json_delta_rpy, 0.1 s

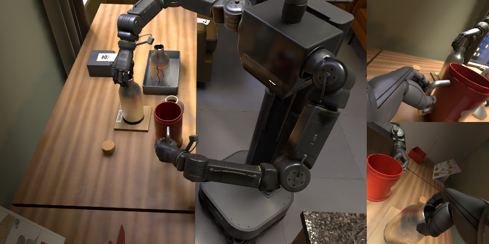R 488 -308 212, 0 0 -100, 76 65 0, 35, tips 13 15 104, 18 62 105, 3 62 105, -10 56 102, -23 72 92. L 479 -55 111, -50 -71 -50, -82 58 0, 12, tips 13 -27 104, 18 -52 105, 3 -51 105, -11 -52 102, -23 -54 91. Base. Camera 824 533 964, -39 -55 -74, -83 56 2

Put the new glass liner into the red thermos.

{"right": {"position": {"x": -1.6, "y": 4.7, "z": 21.7}, "rotation": {"roll": 0.0, "pitch": 0.0, "yaw": 0.5}, "grip": 0.24, "thumb": {"thumb_x": 0.0, "thumb_y": 1.5, "thumb_z": -0.5}, "little": {"little_x": 0.0, "little_y": -1.1, "little_z": 0.0}}}
